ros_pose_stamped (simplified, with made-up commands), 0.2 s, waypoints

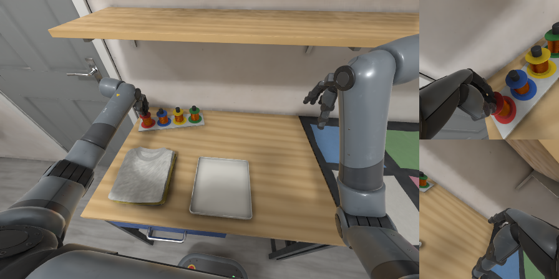R 554 -253 1093, 0 0 -100, 100 0 0, 96, tips 17 -13 122, 29 106 123, 6 107 125, -18 107 121. L 702 435 893, 1 0 -100, -100 -7 -1, 12, tips 16 -32 123, 25 -61 124, 6 -61 123, -14 -43 57. Base. Head 9 49. Camera 125 10 1401, 65 10 -75, 15 -99 0
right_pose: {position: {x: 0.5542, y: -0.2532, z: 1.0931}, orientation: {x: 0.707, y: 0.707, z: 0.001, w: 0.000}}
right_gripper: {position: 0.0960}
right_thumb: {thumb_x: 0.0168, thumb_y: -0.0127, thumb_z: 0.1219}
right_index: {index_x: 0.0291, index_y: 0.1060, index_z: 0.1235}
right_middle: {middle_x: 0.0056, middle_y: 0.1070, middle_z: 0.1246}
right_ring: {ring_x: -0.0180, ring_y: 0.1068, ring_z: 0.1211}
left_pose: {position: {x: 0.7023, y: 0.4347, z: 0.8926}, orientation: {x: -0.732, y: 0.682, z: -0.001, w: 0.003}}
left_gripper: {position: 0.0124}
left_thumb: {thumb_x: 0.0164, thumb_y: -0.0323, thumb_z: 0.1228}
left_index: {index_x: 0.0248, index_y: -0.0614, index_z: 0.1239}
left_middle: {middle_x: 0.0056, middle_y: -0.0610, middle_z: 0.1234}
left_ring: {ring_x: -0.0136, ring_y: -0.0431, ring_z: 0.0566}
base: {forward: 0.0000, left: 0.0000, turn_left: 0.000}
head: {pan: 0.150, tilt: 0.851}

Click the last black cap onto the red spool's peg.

right_pose: {position: {x: 0.5561, y: -0.2523, z: 1.0924}, orientation: {x: 0.707, y: 0.707, z: 0.000, w: 0.000}}
left_pose: {position: {x: 0.7021, y: 0.4356, z: 0.8804}, orientation: {x: -0.731, y: 0.682, z: 0.001, w: -0.001}}
left_gripper: {position: 0.0000}
left_thumb: {thumb_x: 0.0195, thumb_y: -0.0595, thumb_z: 0.1118}
left_index: {index_x: 0.0239, index_y: -0.0480, index_z: 0.1192}
left_middle: {middle_x: 0.0056, middle_y: -0.0483, middle_z: 0.1176}
left_ring: {ring_x: -0.0135, ring_y: -0.0432, ring_z: 0.0566}
head: {pan: 0.153, tilt: 0.851}
